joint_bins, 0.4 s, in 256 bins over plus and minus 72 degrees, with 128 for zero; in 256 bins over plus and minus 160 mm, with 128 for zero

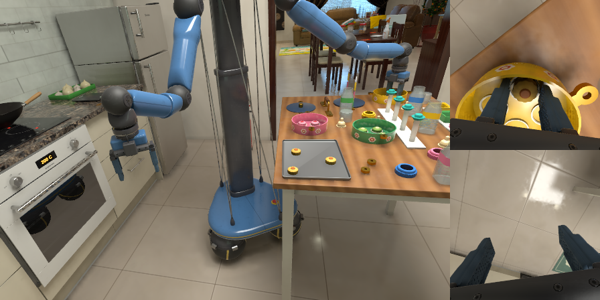R joints 37 29 85 0 -114 -37, 491 -525 113, 0 0 -100, 0 100 0, 94. L joints 80 46 38 0 -84 -156, 186 806 22, 0 0 -100, 97 24 0, 43. Torso joints 716. Base. Camera 1211 -440 519, -85 23 -48, 31 94 -10

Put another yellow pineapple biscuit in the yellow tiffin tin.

128 128 128 128 128 128 255 128 124 149 128 112 128 116 128 128 128 128
